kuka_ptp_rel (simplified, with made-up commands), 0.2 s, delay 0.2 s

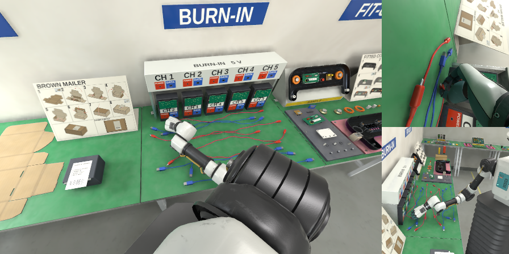R joints 0 22 89 -3 -36 -29, 492 -447 14, 32 -65 -69, 90 44 0, 0, tips 15 37 124, 17 58 125, 6 44 71, -10 40 63, -21 39 57. Torso joints 370. Base. Head -49 49. Camera 53 -63 688, 42 -49 -76, -75 -66 2

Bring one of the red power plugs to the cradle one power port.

PTP_REL {A1 1.46, A2 -2.13, A3 -0.65, A4 -6.78, A5 -2.90, A6 6.05}
GRIP(0.1)
SET_middle({middle_x 0.0, middle_y 0.1, middle_z -0.9})
SET_ring({ring_x 0.0, ring_y 0.0, ring_z -0.9})
SET_little({little_x -0.7, little_y 0.0, little_z -1.2})
